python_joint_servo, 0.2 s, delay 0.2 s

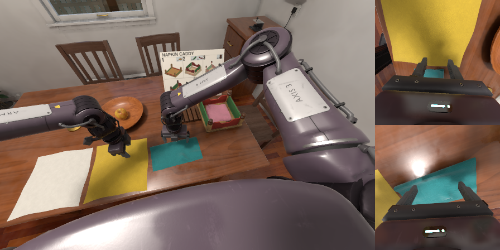R joints 101 8 -126 96 -54 7 9, 434 -19 66, 0 0 -100, -20 -98 0, 105. L joints 105 49 -125 115 -64 -1 62, 415 218 101, 0 -1 -100, 100 0 0, 53. Torso joints 716. Base. Head -12 56. Camera 126 -13 665, 54 -12 -83, -21 -98 0
right.servo_j([1.766, 0.134, -2.207, 1.676, -0.943, 0.128, 0.157])
right.gripper.move(0.105)
left.servo_j([1.827, 0.855, -2.176, 2.003, -1.121, -0.015, 1.091])
left.gripper.move(0.053)
torso.move(0.716)
base.move(0.000, 0.000, 0.000)
head.move(-0.208, 0.976)

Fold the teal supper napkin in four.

right.servo_j([1.786, 0.078, -2.232, 1.627, -0.918, 0.175, -0.052])
right.gripper.move(0.108)
left.servo_j([1.860, 0.931, -2.188, 1.991, -1.144, 0.005, 1.004])
left.gripper.move(0.050)
